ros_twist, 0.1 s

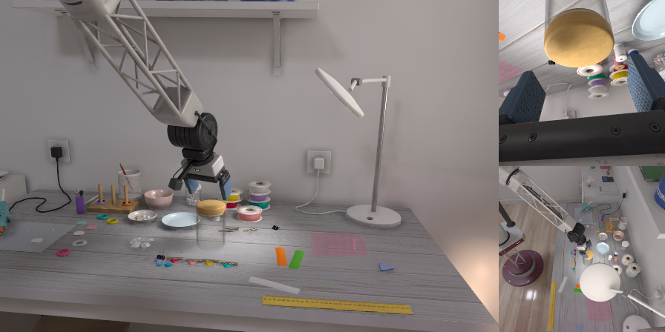R 852 387 163, 37 17 -91, -42 91 0, 94. Camera 255 -513 507, 61 75 -25, 78 -63 2

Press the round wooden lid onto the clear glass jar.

twist: {linear: {x: -0.110, y: -0.054, z: 0.153}, angular: {x: 0.00, y: 0.00, z: 0.00}}
gripper: {position: 0.094}
